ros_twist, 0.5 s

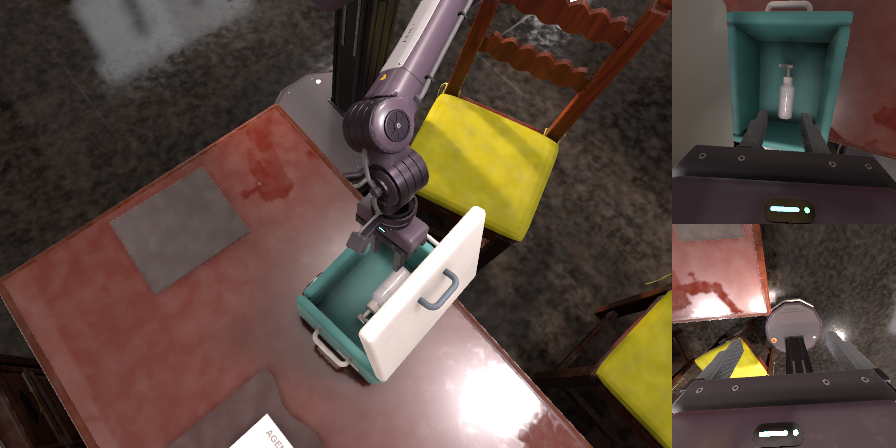R 372 57 369, 0 0 -100, 0 -100 0, 110. L 446 662 248, 11 22 -97, 11 -97 -21, 42. Camera 684 770 997, -26 -26 -93, -77 64 3

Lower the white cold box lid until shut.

right_twist: {linear: {x: -0.001, y: 0.000, z: 0.000}, angular: {x: 0.00, y: 0.00, z: 0.00}}
right_gripper: {position: 0.110}
left_twist: {linear: {x: 0.019, y: 0.026, z: 0.261}, angular: {x: 0.40, y: -0.54, z: -0.14}}
left_gripper: {position: 0.019}
